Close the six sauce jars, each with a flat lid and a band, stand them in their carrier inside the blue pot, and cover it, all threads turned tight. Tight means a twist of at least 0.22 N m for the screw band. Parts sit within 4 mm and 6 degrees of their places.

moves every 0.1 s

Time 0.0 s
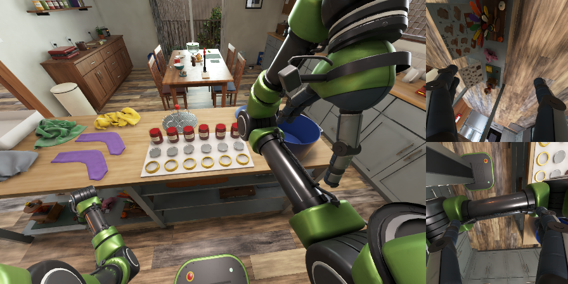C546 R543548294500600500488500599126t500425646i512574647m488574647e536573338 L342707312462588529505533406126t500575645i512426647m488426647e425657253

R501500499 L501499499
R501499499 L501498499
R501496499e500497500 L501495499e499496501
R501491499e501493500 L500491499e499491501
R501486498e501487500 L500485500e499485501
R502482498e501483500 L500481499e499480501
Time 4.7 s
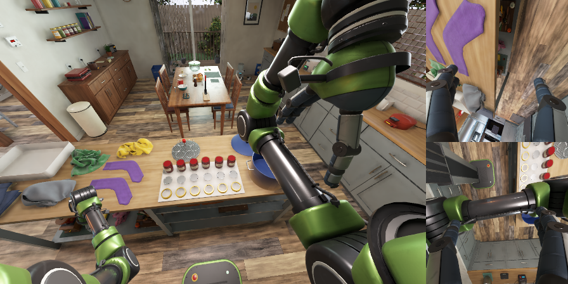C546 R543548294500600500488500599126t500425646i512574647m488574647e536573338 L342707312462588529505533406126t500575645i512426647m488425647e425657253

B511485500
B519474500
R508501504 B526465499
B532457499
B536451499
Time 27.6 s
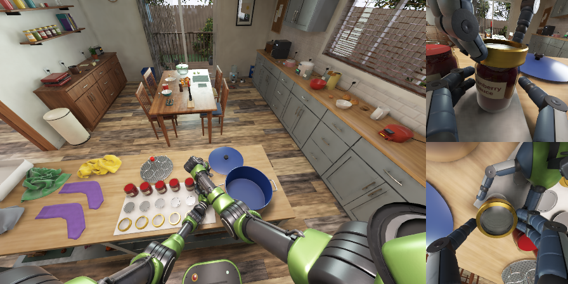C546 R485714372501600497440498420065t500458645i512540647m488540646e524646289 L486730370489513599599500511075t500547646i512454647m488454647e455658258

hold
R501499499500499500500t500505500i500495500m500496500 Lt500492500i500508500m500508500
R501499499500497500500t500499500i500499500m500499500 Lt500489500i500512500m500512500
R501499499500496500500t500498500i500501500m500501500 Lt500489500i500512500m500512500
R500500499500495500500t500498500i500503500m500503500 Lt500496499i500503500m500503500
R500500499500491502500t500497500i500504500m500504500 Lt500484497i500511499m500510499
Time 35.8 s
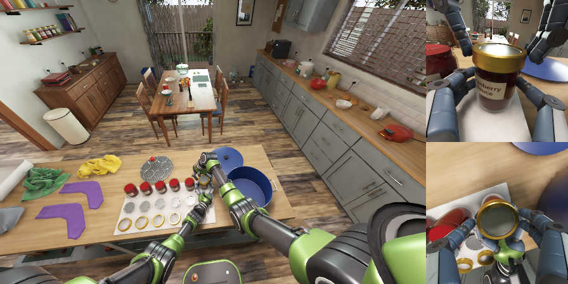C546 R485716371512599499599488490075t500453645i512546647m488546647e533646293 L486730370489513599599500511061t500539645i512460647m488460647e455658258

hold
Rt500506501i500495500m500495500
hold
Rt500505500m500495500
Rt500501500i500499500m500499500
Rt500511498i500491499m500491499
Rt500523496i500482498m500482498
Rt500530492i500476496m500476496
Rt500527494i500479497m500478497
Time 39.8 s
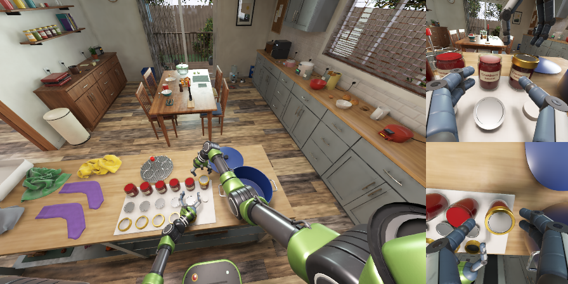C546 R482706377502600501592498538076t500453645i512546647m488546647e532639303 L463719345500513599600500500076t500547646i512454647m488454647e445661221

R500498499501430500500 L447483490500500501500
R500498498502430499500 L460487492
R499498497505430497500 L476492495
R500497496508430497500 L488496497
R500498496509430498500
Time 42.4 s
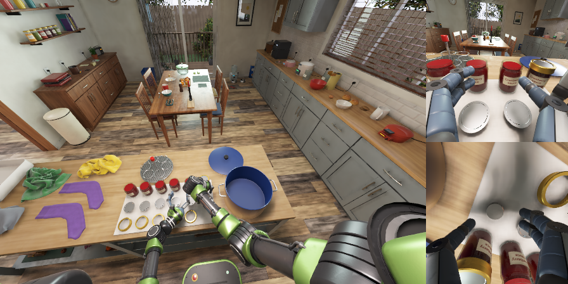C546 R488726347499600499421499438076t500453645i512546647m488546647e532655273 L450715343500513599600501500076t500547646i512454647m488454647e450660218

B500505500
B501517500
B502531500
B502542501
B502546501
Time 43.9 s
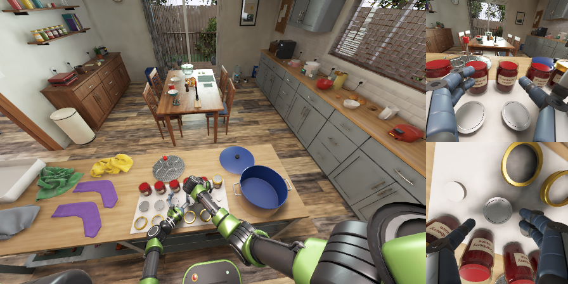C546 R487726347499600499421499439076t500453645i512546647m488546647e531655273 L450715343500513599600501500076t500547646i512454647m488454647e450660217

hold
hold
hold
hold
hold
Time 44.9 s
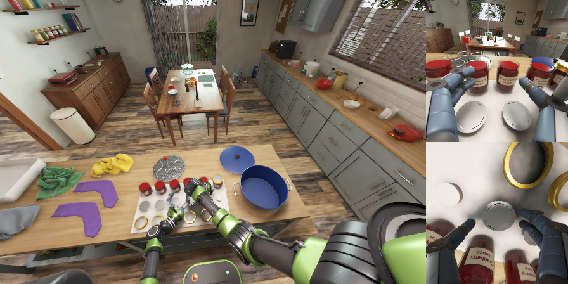C546 R488732347499600499421499439076t500453645i512546647m488546647e531654274 L450715343500513599600501500076t500547646i512454647m488454647e450660218

R501509499
R500502499500500500500
R500500499
hold
hold
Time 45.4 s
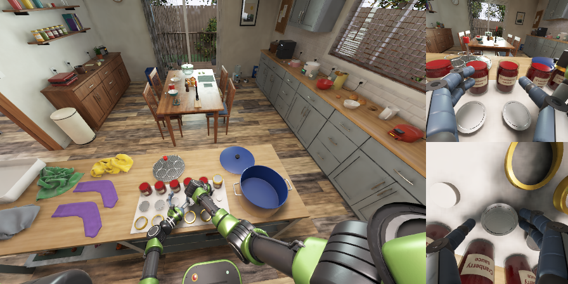C546 R489735347499600499422499438076t500453645i512546647m488546647e530654275 L450715343500513599600501500076t500547646i512454647m488454647e450660218

R498500499
R496500499
R496499499
hold
hold
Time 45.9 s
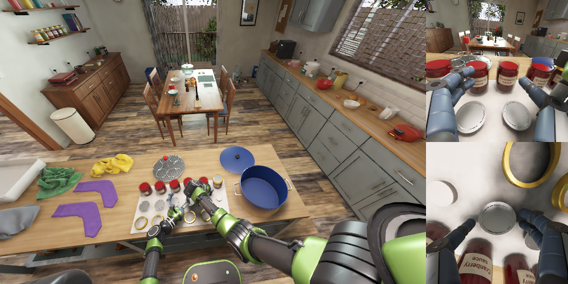C546 R487735347499600499421499438076t500453645i512546647m488546647e530654275 L450715343500513599600501500076t500547646i512454647m488454647e450660218

hold
Rt500505500i500496500m500496500
Ri500495500m500495500
Rt500505500
Rt500505500i500495500m500495500
Ri500495500m500495500
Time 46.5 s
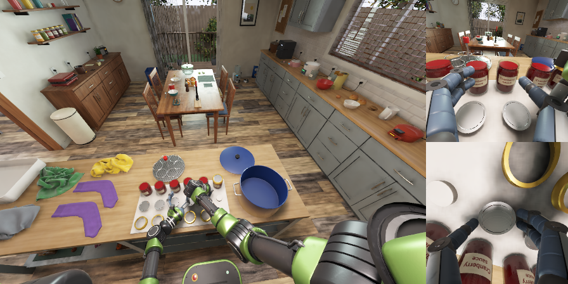C546 R487735347499600499421499438065t500459645i512541647m488542647e529654275 L450715343500513599600501500076t500547646i512454647m488454647e450660218

Ri500498500m500498500
Rt500504500i500498500m500498500
Ri500497500m500498500
Rt500504500
Ri500496500m500497500
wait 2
R500493499
R501485499
R500473499
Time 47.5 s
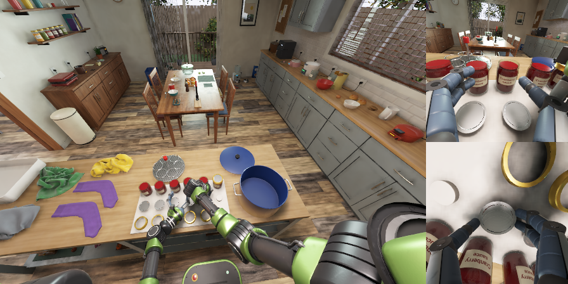C546 R487733347499600499421499438060t500461646i512539647m488538647e530654275 L450715343500513599600501500076t500547646i512454647m488454647e450660217

R501463499
R501453500
R502446501
R505445509
R509450518
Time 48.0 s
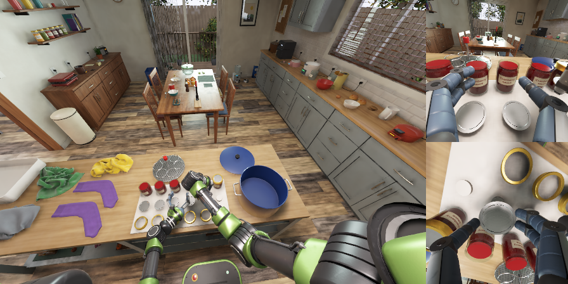C546 R488713348499600500421499438060t500461646i512539647m488538647e532655273 L450715343500513599600501500076t500547646i512454647m488454647e450661218

R513466528
R516484533
R514501528
R511510518
R506510509501500500500
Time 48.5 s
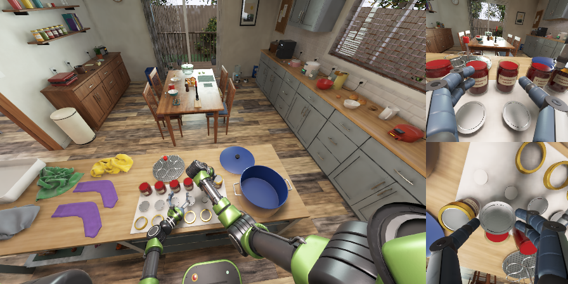C546 R493709359499600499421499438060t500461646i512539647m488538647e531653279 L450715343500513599600501500076t500547646i512454647m488454647e450660217

R503508503
R500504502
R500503501
hold
hold
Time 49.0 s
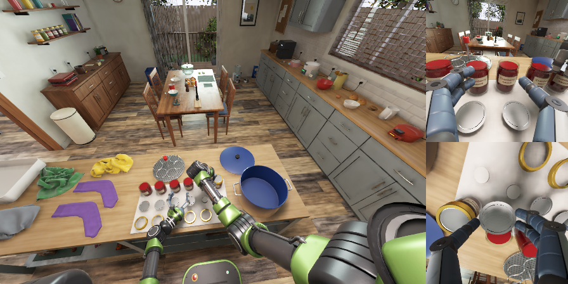C546 R493711360499600500421499438060t500461646i512539647m488538647e531652280 L450715343500513599600501500076t500547646i512454647m488454647e450660218

hold
R500499499
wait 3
R497499505
R492499510
R486499518
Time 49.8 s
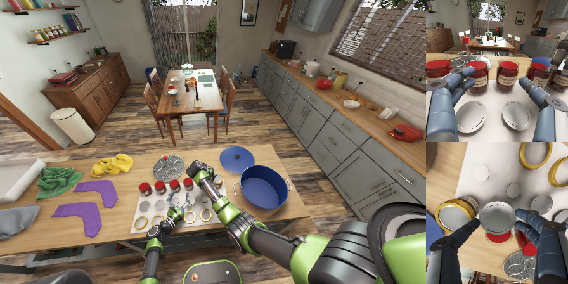C546 R492711361499600500421499438060t500461646i512539647m488538647e530651281 L450715343500513599600501500076t500547646i512454647m488454647e450660218

R483499523
R483499523
R486499519
R491502511
R496504505
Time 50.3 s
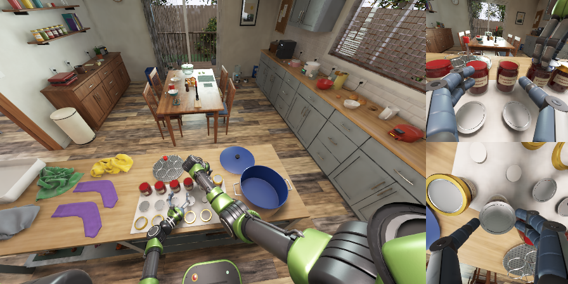C546 R485711370500600500421499438060t500461646i512539647m488538647e523645290 L450715343500513599600501500076t500547646i512454647m488454647e450660217

R499505501
R500504500
R501503499
R501502499
hold
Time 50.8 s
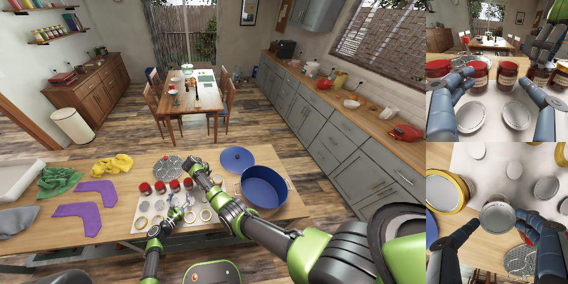C546 R485713370499600500421499438060t500461646i512539647m488538647e522644291 L450715343500513599600501500076t500547646i512454647m488454647e450660217

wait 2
Rt500503500i500498500m500499500
R501498499t500501500i500499500
R501496499t500499500i500501500m500501500
R501493499t500498500i500502500m500502500
R501488499t500496500i500504500m500504500
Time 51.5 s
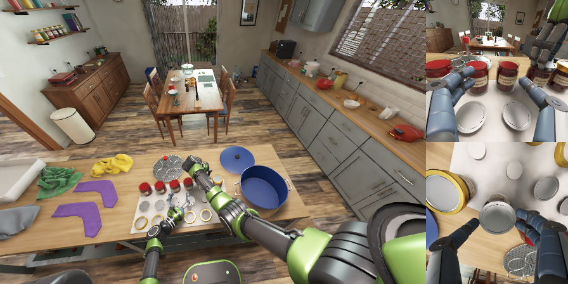C546 R485713370499600500421499438062t500460646i512540647m488539647e523644291 L450715343500513599600501500076t500547646i512454647m488454647e450660217

R501484497500499500500t500495500i500505500m500505500
R502481491500494500500t500491500i500508500m500509500
R502482482500487500500
R505487463500477500500
R508492445500470500500
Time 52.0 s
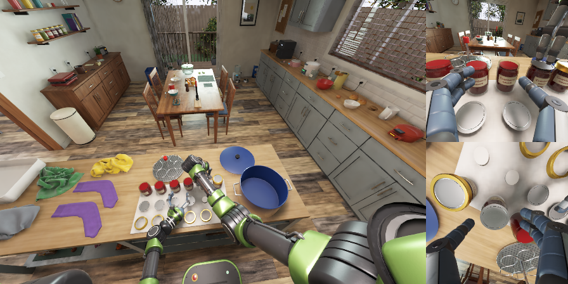C546 R485706365499600500429499429080t500451646i512548647m488548647e526649284 L450715343500513599600501500076t500547646i512454647m488454647e450660217

R511496429500464500500t500499500
R512499422500460500500
R512510421500457500500
R511523426500456500500
R509540439500458500500
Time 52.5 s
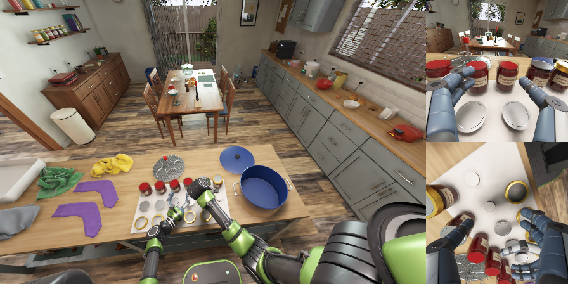C546 R489707339500600500472500404081t500450646i512549647m488549647e545661257 L450715343500513599600501500076t500547646i512454647m488454647e450661218

R507551454500461500500
R505550469500469500500
R503541479500477500500
R502526488500486501500
R501515493
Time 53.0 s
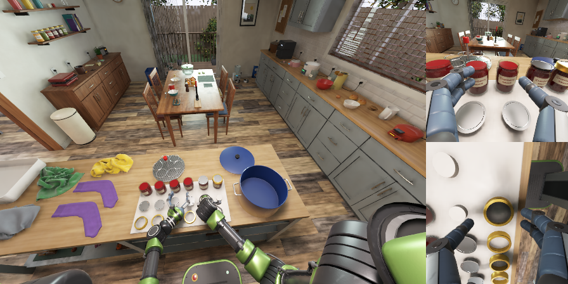C546 R491725323501600500519500402081t500450646i512549647m488549647e556662246 L450715344500513599600501500076t500547646i512454647m488454647e450661218

hold
hold
hold
hold
R498509499
R496518500
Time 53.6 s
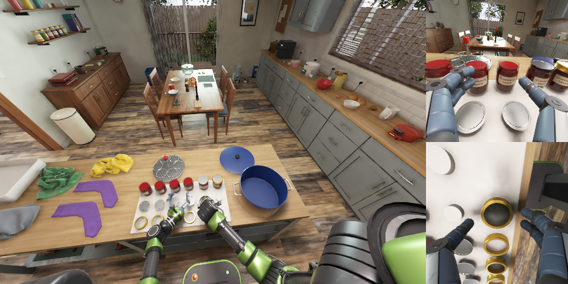C546 R491728322500600500522500403081t500450646i512549647m488549647e557662245 L450715344500513599600501500076t500547646i512454647m488454647e450661218

R495524500
R496523500501500500500
R498516499
hold
hold
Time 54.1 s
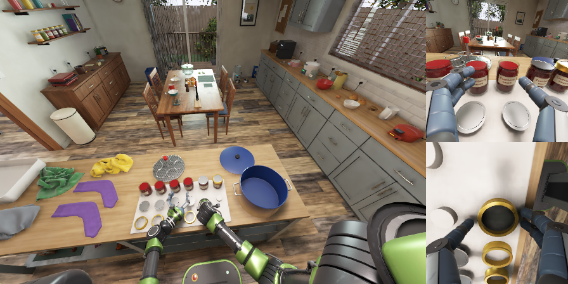C546 R490736322500600500522500403081t500450646i512549647m488549647e555662247 L450715343500513599600501500076t500547646i512454647m488454647e450661218

hold
R500500499
R500500499
Rt500508500i500493500m500492500
Rt500503500i500498500m500498500
Rt500513499i500491499m500491499
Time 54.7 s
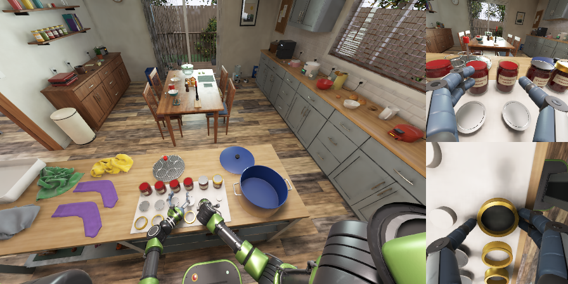C546 R490737322500600500522500403073t500455646i512545647m488545647e555662247 L450715343500513599600501500076t500547646i512454647m488454647e450661218

Rt500505500i500496500m500496500
Ri500495500m500495500
Rt500507500i500494500m500494500
Rt500519497i500486499m500487499
Rt500528493i500479497m500480497
R501494499t500524494i500481497m500482497
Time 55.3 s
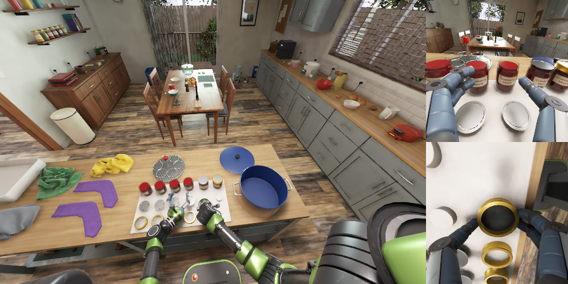C546 R490737322500600500522500403064t500461645i512542647m488541647e555662247 L450715344500513599600501500076t500547646i512454647m488454647e450661218

R501485500t500521496i500482498
R500472503t500516497i500485498m500486498
R499457509t500514498i500487499m500488499
R498445517t500512499i500488499m500489499
R497435525t500512499
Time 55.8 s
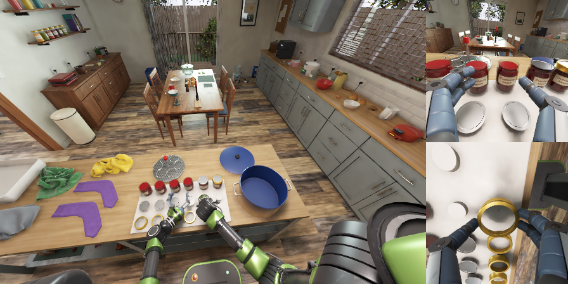C546 R490727324500600500522501403064t500461645i512543647m488541647e555662247 L450715344500513599600501500076t500547646i512454647m488454647e450661218

R496437537t500511499m500490499
R495447551i500489499
R494464565t500512499
R493481574499501499500
R494492576
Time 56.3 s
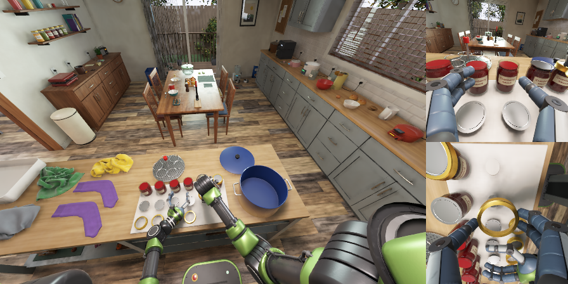C546 R487706346500600500522500402064t500460645i512542647m488541647e544660262 L450715344500513599600501500076t500547646i512454647m488454647e450661218

R495499571
R497504559501500500500
R499509543
R500511526
R500509512
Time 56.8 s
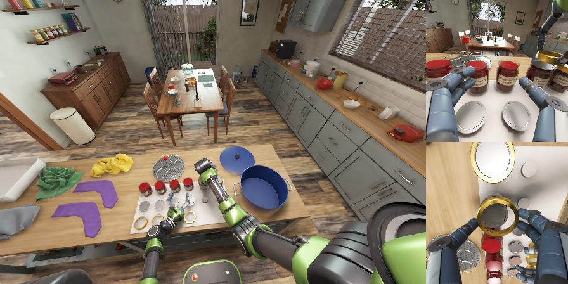C546 R486707368501600499522499402064t500460645i512542647m488541647e535654279 L450715343500513599600501500076t500547646i512454647m488454647e450660217

R499506503
R498503499
R498502499t500511499m500493500
Ri500490499m500493499
Rt500510499
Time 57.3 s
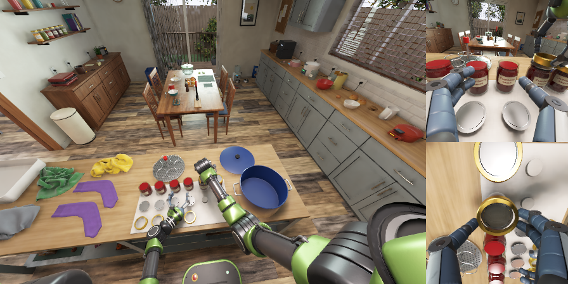C546 R485710371500600500522500402064t500460645i512542647m488540647e534653280 L450715343500513599600501500076t500547646i512454647m488454647e450660217

hold
hold
R498498499 L511503500
R495498499 L523506502
Rm500494500 L542512504
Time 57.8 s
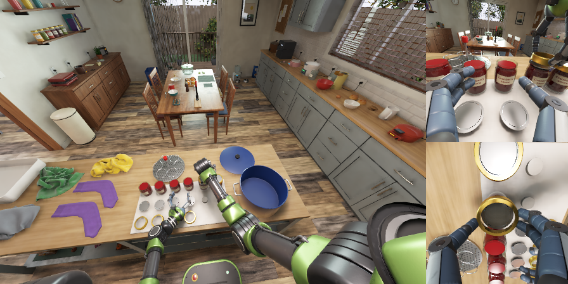C546 R484710371500600500522500402064t500460645i512542647m488540646e534653280 L451715343500513599600501500076t500547646i512454647m488454647e449661218

R497501499 L556517506
R500504499 L567521507
R501507499 L572523510500500499500
R501508500 L566524521499498499500
R501508500 L554524534499496500500
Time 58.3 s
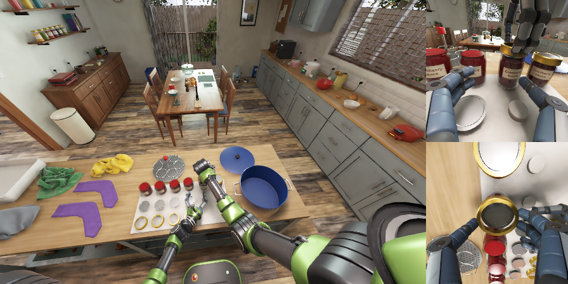C546 R483711371501600500522500402064t500460645i512543647m488540647e534653281 L477724348499512599600500501076t500547646i512454647m488454647e445662228

R501507499 L533519545499494500500
R501506499500501500500 L515513548499494500500
R501504499500506500500 L503506542499494500500
R500502499500513500500 L499503533499495500500
R500500499500522500500 L498501520500497500500
